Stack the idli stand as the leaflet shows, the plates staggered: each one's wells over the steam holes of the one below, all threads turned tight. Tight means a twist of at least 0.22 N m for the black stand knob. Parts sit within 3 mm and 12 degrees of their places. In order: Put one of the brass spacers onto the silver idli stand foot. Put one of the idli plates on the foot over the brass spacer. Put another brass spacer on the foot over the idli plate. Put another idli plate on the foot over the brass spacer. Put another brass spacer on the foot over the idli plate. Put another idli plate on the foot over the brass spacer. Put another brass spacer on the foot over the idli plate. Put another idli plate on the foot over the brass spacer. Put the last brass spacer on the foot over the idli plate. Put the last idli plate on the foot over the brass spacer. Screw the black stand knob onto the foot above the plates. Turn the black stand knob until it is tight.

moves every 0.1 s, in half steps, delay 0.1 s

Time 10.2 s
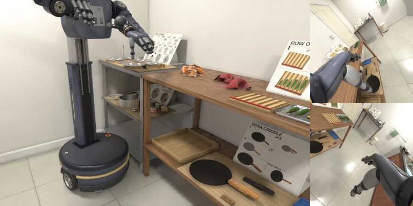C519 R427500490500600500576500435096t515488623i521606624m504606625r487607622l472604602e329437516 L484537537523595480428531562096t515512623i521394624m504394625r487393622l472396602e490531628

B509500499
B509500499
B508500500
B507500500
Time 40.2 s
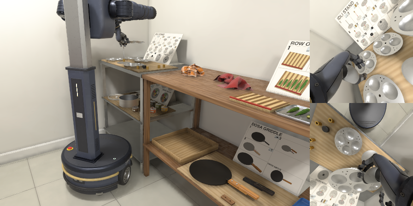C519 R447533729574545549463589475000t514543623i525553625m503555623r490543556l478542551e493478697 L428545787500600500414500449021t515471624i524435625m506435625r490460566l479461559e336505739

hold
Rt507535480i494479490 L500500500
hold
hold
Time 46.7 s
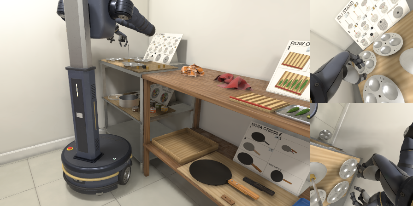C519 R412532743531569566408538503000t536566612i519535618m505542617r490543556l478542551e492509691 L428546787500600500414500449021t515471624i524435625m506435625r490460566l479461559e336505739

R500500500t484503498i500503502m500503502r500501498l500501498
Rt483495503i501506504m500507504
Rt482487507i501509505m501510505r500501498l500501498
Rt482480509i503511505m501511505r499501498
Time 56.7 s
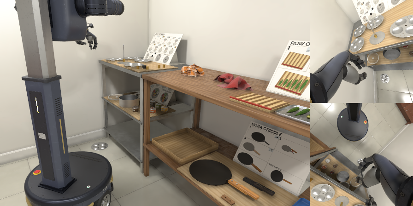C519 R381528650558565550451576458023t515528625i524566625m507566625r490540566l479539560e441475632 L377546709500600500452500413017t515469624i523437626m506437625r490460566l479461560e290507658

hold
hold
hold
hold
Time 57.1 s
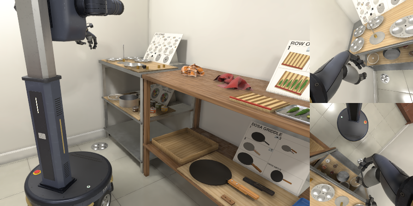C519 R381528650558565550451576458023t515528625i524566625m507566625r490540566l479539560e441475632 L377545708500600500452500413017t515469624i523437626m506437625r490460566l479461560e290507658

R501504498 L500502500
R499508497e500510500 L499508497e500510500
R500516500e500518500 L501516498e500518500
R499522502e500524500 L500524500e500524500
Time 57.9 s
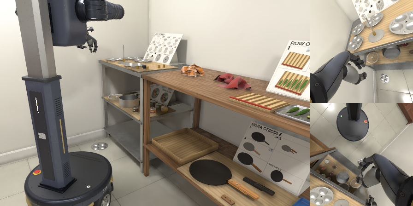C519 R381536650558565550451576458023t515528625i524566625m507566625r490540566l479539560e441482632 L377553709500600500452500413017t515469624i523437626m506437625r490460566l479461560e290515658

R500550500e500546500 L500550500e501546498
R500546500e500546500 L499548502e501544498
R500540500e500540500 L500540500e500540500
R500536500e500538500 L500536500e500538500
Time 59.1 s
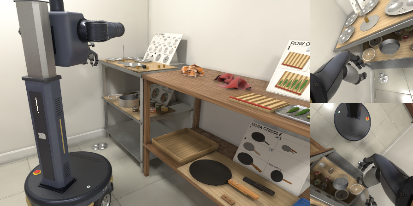C519 R381563650558565550451576458023t515528625i524566625m507566625r490540566l479539560e441509632 L377581709500600500452500413017t515469624i523437626m506437625r490460566l479461560e290541658

R500536500e500538500 L500538500e500538500
R500538500e500538500 L500538500e500538500
R500538500e500538500 L500538500e500538500
R501538498e500538500 L500538500e500538500
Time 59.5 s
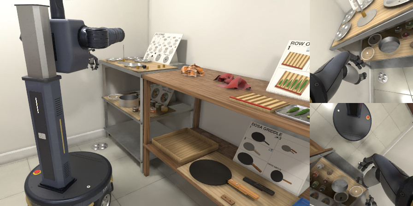C519 R381572650558565550451576458023t515528625i524566625m507566625r490540566l479539560e441518632 L377589709500600500452500413017t515469624i523437626m506437625r490460566l479461560e290550658

R501534498e500536500 L500534500e500536500
R500534500e500534500 L501536498e500536500
R500538500e500536500 L501538498e500538500
R500540500e500538500 L500538500e500538500
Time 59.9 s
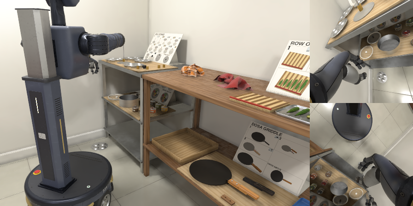C519 R381580650558565550451576458023t515528625i524566625m507566625r490540566l479539560e441526632 L377597709500600500452500413017t515469624i523437626m506437625r490460566l479461560e290558658

R500534500e500536500 L500534500e499536502
R500538500e500540500 L500538500e500540500
R501540498e500542500 L500538500e500540500
R500542500e500542500 L500540500e500540500
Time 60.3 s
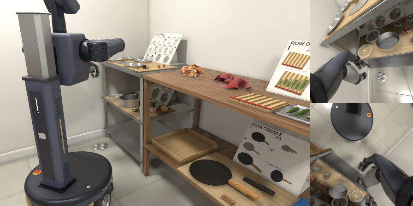C519 R381588650558565550451576458023t515528625i524566625m507566625r490540566l479539560e441535632 L377606709500600500452500413017t515469624i523437626m506437625r490460566l479461560e290567658

R500538500e500540500 L500540500e500540500
R500540500e500540500 L500542500e500540500
R500538500e500538500 L500538500e500540500
R500538500e500538500 L500538500e500540500
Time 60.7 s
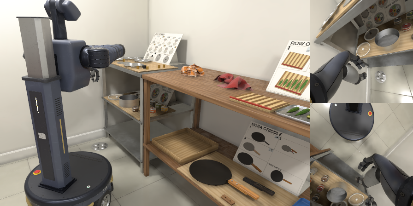C519 R381597650558565550451576458023t515528625i524566625m507566625r490540566l479539560e441544632 L377615709500600500452500413017t515469624i523437626m506437625r490460566l479461560e290575658

R500540500e500540500 L501538498e500540500
R501540498e500540500 L501540498e500540500
R501540498e500540500 L500540500e500540500
R500540500e500540500 L500542500e500540500
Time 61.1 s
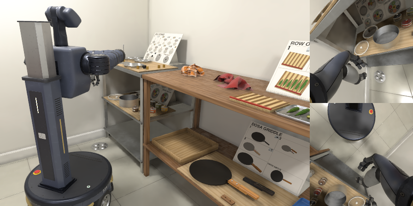C519 R381606650558565550451576458023t515528625i524566625m507566625r490540566l479539560e441552632 L377624709500600500452500413017t515469624i523437626m506437625r490460566l479461560e290584658

R500540500e500542500 L500540500e500540500
R500540500e500540500 L500538500e500540500
R500538500e500538500 L500538500e500540500
R500538500e500538500 L500538500e500540500
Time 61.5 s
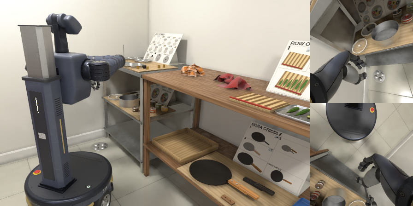C519 R381615650558565550451576458023t515528625i524566625m507566625r490540566l479539560e441562632 L377633709500600500452500413017t515469624i523437626m506437625r490460566l479461560e290593658

R500538500e500540500 L500538500e500540500
R500536500e500538500 L500536500e500538500
R500532500e500534500 L501532498e499534502
R501524498e500530500 L501524498e499530502
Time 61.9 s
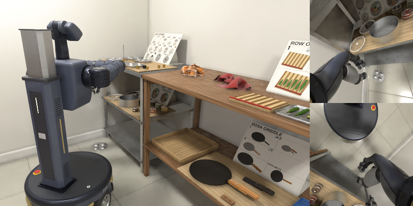C519 R381624650558565550451576458023t515528625i524566625m507566625r490540566l479539560e441570632 L377641709500600500452500413017t515469624i523437626m506437625r490460566l479461560e290602658

R501518498e500522500 L500516500e499522502
R500512500e500512500 L500510500
L500506500
hold
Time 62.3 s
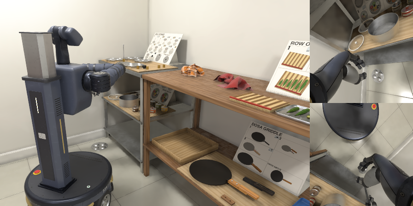C519 R381628650558565550451576458023t515528625i524566625m507566625r490540566l479539560e441575632 L377645709500600500452500413017t515469624i523437626m506437625r490460566l479461560e290607659

hold
hold
R500502500 L500502500
R500506500e500508500 L500506500e500508500
R500514500e500514500 L500514500e500516500
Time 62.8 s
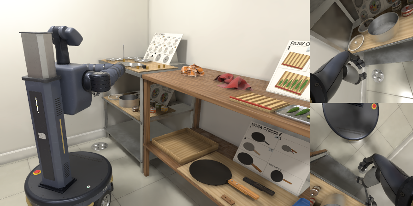C519 R381628650558565550451576458023t515528625i524566625m507566625r490540566l479539560e441575632 L377646709500600500452500413017t515469624i523437626m506437625r490460566l479461560e290607658

R500522500e500522500 L500522500e500522500
R500528500e500528500 L501528498e500528500
R501534498e500536500 L501534498e500536500
R501540498e500540500 L500540500e500540500
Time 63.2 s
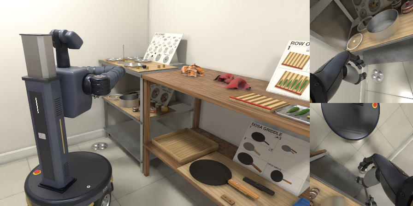C519 R381634650558565550451576458023t515528625i524566625m507566625r490540566l479539560e441580632 L377651709500600500452500413017t515469624i523437626m506437625r490460566l479461560e290612658

R500548500e500544500 L500546500e500544500
R500554500e500548500 L500552500e501548498
R500550500e500548500 L500550500e501546498
R500540500e500542500 L500542500e500540500
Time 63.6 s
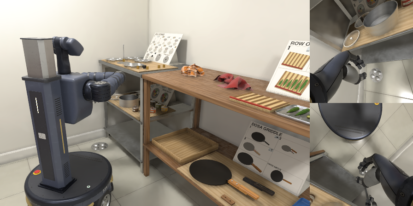C519 R381645650558565550451576458023t515528625i524566625m507566625r490540566l479539560e441589632 L377662709500600500452500413017t515469624i523437626m506437625r490460566l479461560e290622658

R500540500e500540500 L500542500e500540500
R500540500e500540500 L500540500e500540500
R500540500e500540500 L500540500e500540500
R500540500e500540500 L500540500e500540500
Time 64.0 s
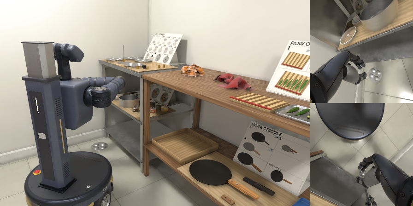C519 R381654650558565550451576458023t515528625i524566625m507566625r490540566l479539560e441599632 L377671709500600500452500413017t515469624i523437626m506437625r490460566l479461560e290631658

R500540500e500540500 L500538500e500540500
R500538500e500538500 L500538500e500540500
R500540500e500540500 L500540500e500540500
R500540500e500540500 L500540500e500540500
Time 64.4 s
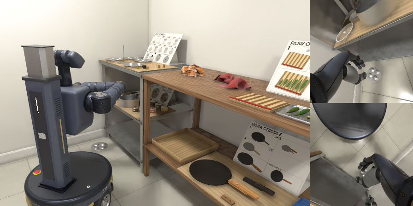C519 R381663650558565550451576458023t515528625i524566625m507566625r490540566l479539560e441608632 L377680709500600500452500413017t515469624i523437626m506437625r490460566l479461560e290640658

R500538500e500540500 L500538500e500540500
R500536500e500538500 L500538500e500540500
R500540500e500540500 L500542500e500540500
R500542500e500542500 L500542500e500540500
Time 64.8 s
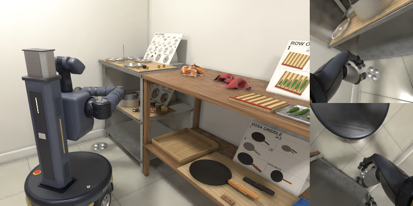C519 R381671650558565550451576458023t515528625i524566625m507566625r490540566l479539560e441616632 L377689709500600500452500413017t515469624i523437626m506437625r490460566l479461560e290648658

R501540498e500540500 L500538500e500540500
R501540498e500540500 L500540500e500540500
R500540500e500540500 L501540498e500540500
R500538500e500540500 L500538500e500540500
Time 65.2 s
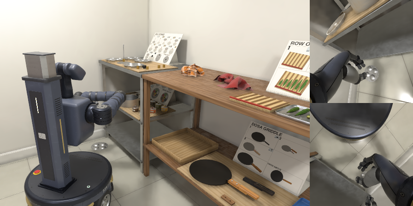C519 R381681650558565550451576458023t515528625i524566625m507566625r490540566l479539560e441626632 L377698709500600500452500413017t515469624i523437626m506437625r490460566l479461560e290657658

R500538500e500540500 L500538500e500540500
R500540500e500540500 L500540500e500540500
R500542500e500540500 L500542500e500540500
R500540500e500540500 L500540500e500540500
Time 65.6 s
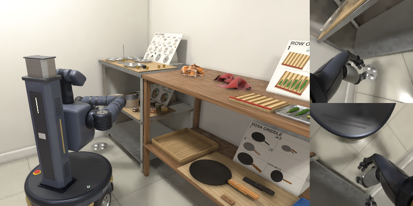C519 R381689650558565550451576458023t515528625i524566625m507566625r490540566l479539560e441635632 L377707709500600500452500413017t515469624i523437626m506437625r490460566l479461560e290666658

R500538500e500540500 L500538500e500540500
R500538500e500538500 L500536500e500538500
R500538500e500538500 L500538500e500538500
R500538500e500538500 L500538500e500538500
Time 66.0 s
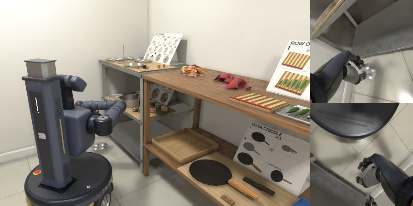C519 R381698650558565550451576458023t515528625i524566625m507566625r490540566l479539560e441643632 L377715709500600500452500413017t515469624i523437626m506437625r490460566l479461560e290675658

R500538500e500538500 L500538500e500538500
R500538500e500538500 L500536500e500538500
R500538500e500538500 L500538500e500538500
R500534500e500536500 L501536498e500538500
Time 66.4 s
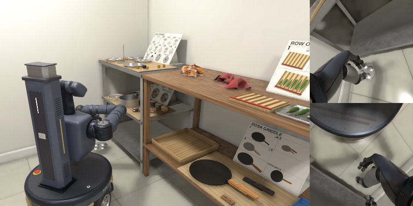C519 R381707650558565550451576458023t515528625i524566625m507566625r490540566l479539560e441652632 L377724709500600500452500413017t515469624i523437626m506437625r490460566l479461560e290684658

R500528500e500534500 L500530500e499534502
R500522500e500528500 L500520500e499528502
R501514498e500518500 L500514500e499518502
R501506498 Le500508500
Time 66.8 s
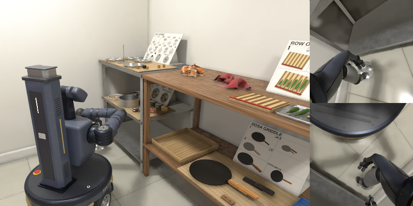C519 R381712650558565550451576458023t515528625i524566625m507566625r490540566l479539560e441659632 L377730709500600500452500413017t515469624i523437626m506437625r490460566l479461560e290691658

hold
hold
hold
R500502500
hold
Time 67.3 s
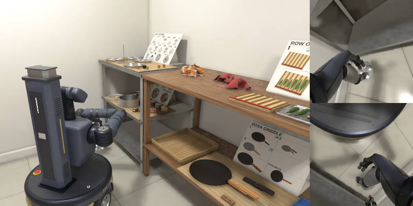C519 R381713650558565550451576458023t515528625i524566625m507566625r490540566l479539560e441660632 L377730709500600500452500413017t515469624i523437626m506437625r490460566l479461560e290692658

L496512505496494499500
L491528513492484499500
L485552527484470496500
L479576539478456491500
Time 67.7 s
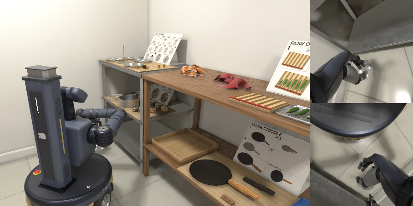C519 R381713650558565550451576458023t515528625i524566625m507566625r490540566l479539560e441660632 L376734711501600495459496409017t515469624i523437626m506437625r490460566l479461560e290693658

L471592547475448488500
L468598550473446485500
L466602549475444482500
L466602549478444479500e525532490
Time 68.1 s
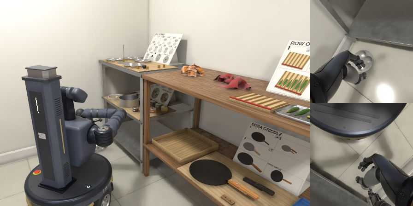C519 R381713650558565550451576458023t515528625i524566625m507566625r490540566l479539560e441660632 L370755720517596478496479402017t515469624i523437626m506437625r490460566l479461560e296701657

L467598547483448476500
L468592543486452475500
L474574533490460481500
L483550521494472487500
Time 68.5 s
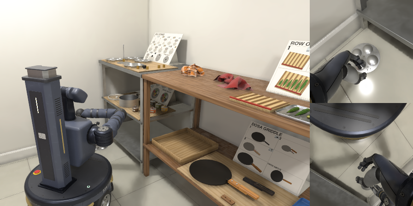C519 R381713650558565550451576458023t515528625i524566625m507566625r490540566l479539560e441660632 L364776730542588476527463411017t515469624i523437626m506437625r490460566l479461560e303708655

L492526514498486493500
L495512507501494498500
hold
hold
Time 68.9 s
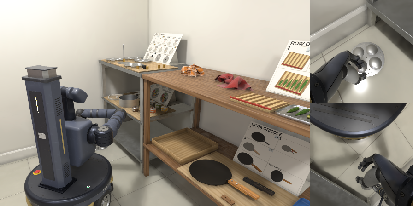C519 R381713650558565550451576458023t515528625i524566625m507566625r490540566l479539560e441660632 L362781732548585479534460415017t515469624i523437626m506437625r490460566l479461560e306710654

hold
L502518501
L501536503501500498500
L499542502
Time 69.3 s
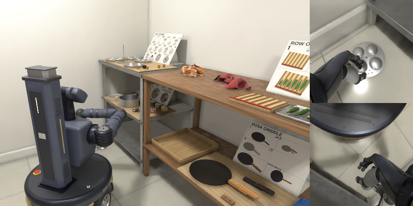C519 R381713650558565550451576458023t515528625i524566625m507566625r490540566l479539560e441660632 L363784733548585479534460415017t515469624i523437626m506437625r490460566l479461560e307711654

L501536498
L505526482
L508524458
L510522440m500493505
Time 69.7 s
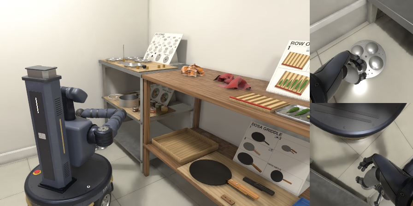C519 R381713650558565550451576458023t515528625i524566625m507566625r490540566l479539560e441660632 L363788732549585481534461414014t515469624i523437626m506443622r490460566l479461560e310712653

L512520430m500491505e454516474
L512522425m500492504
L513506434
L514508430
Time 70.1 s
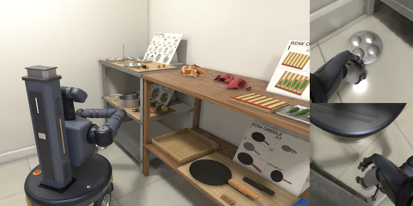C519 R381713650558565550451576458023t515528625i524566625m507566625r490540566l479539560e441660632 L365790718548585481534462414017t515469624i524437626m507436626r490460566l479461560e301716648

L514510430
L513510428
L513510428m499499501
L515510429m499499500
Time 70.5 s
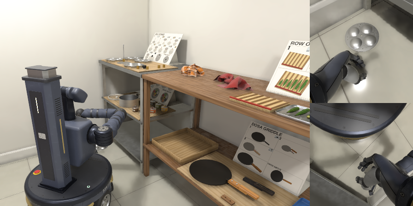C519 R381713650558565550451576458023t515528625i524566625m507566625r490540566l479539560e441660632 L368790705549585481534462414018t515469624i523437626m507435626r490460566l479461560e294719642

L512510430m499500500
L512510430e482508480
L514508430m500500501
L512508436m500500501
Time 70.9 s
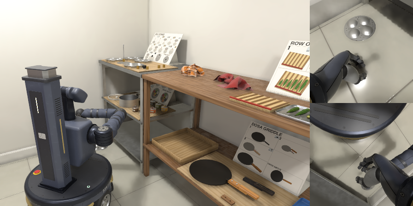C519 R381713650558565550451576458023t515528625i524566625m507566625r490540566l479539560e441660632 L371790691549585481534462414017t515469624i523437626m506436625r490460566l479461560e289721637

L509508448m500500501
L506508468
L502508484m499500500
hold
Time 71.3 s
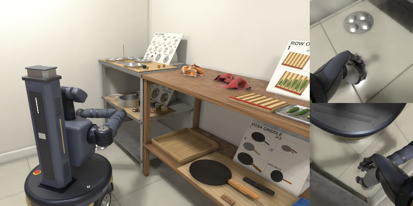C519 R381713650558565550451576458023t515528625i524566625m507566625r490540566l479539560e441660632 L373790683549585481534462414017t515469624i523437626m507437626r490460566l479461560e287723634

hold
L500484494t500505501i500495500m500495501
L500460494t500507501i500493500m500491501
L500444500m500493500
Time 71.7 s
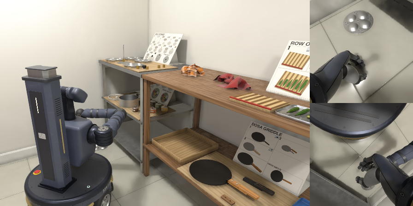C519 R381713650558565550451576458023t515528625i524566625m507566625r490540566l479539560e441660632 L373787682548585480534461414022t515471624i524435626m506434626r490460566l479461560e287722634

L500448500t500504500m500497500
L499468502
Lm500501500
hold
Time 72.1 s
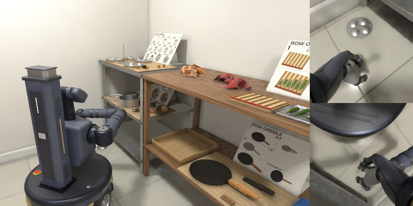C519 R381713650558565550451576458023t515528625i524566625m507566625r490540566l479539560e441660632 L373779682548585480534461415031t515476625i524430626m506429626r490460566l479461560e285720636

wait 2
L503502499500504500500
L506504496498510499500
L508506495499516497500
L511508494500522496500
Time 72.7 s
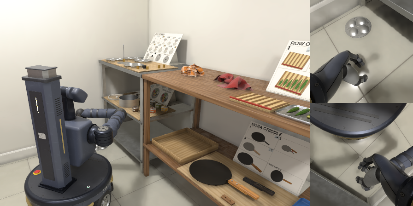C519 R381713650558565550451576458023t515528625i524566625m507566625r490540566l479539560e441660632 L373779682548585477531460414031t515476625i524430626m506430626r490460566l479461560e285720636

L513510494498526493500
L515510495502530490500
L515510495504534489500
L516510498506536485500
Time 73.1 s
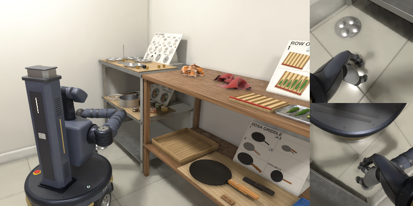C519 R381713650558565550451576458023t515528625i524566625m507566625r490540566l479539560e441660632 L376781680547582468511459410031t515476625i524430626m506430626r490460566l479461560e285719637

L516508502511538483500e496498500
L514504508515538482500e496500499
L511502515520536482500e496498499
L508500524527532480500
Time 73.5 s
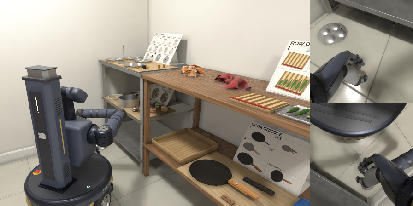C519 R381713650558565550451576458023t515528625i524566625m507566625r490540566l479539560e441660632 L380783680546580461480466408031t515476625i524430626m506430626r490460566l479461560e284718637

L505498532533528481500
L499496540537522482500
L491496550542516486500e496500499
L484496558545512489500e497502497
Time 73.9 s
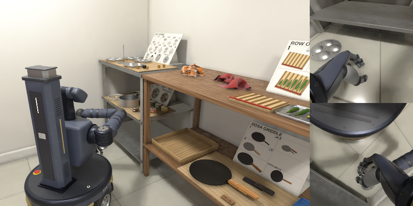C519 R381713650558565550451576458023t515528625i524566625m507566625r490540566l479539560e441660632 L381782687550581469457493410031t515476625i524430626m506430626r490460566l479461560e283717638

L478496562548508493500e496498499
L470494568548502497500e497496501
L461496568546496503500e496496500
L457496567545492506500e497498501
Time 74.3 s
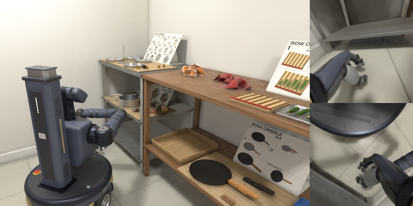C519 R381713650558565550451576458023t515528625i524566625m507566625r490540566l479539560e441660632 L377781702553585496451526417031t515476625i524430626m506430626r490460566l479461560e283716638

L454496564543490510500e498498499
L451496560540488513500e498500499
L449498553534486513500e498500499
L454498547529488513500
